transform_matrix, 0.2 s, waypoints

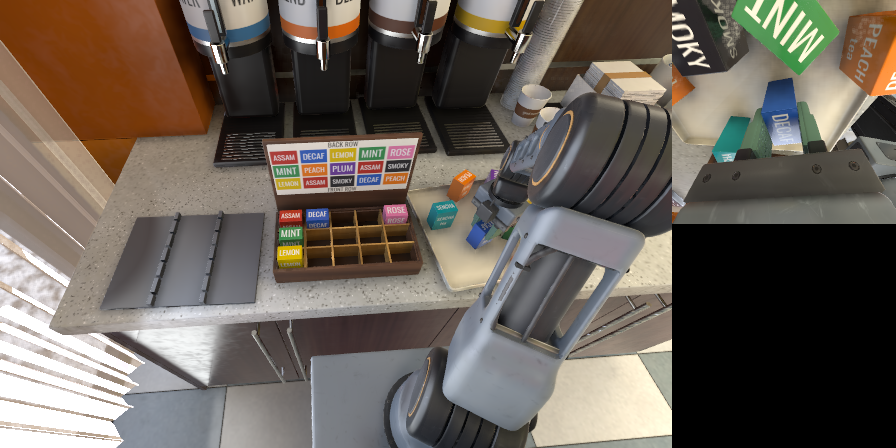R 421 -210 63, 0 0 -100, -91 -42 0, 32. Base. Head -4 53. Camera 14 161 645, 60 -4 -80, -7 -100 0
matrix: 0.419 -0.908 -0.003 0.421 -0.908 -0.419 -0.001 -0.210 0.000 0.003 -1.000 0.063; gripper: 0.032
base: 0.000 0.000 0.000
head: -0.071 0.925

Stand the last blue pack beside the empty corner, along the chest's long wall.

matrix: 0.419 -0.908 -0.001 0.421 -0.908 -0.419 -0.002 -0.210 0.001 0.002 -1.000 0.067; gripper: 0.030
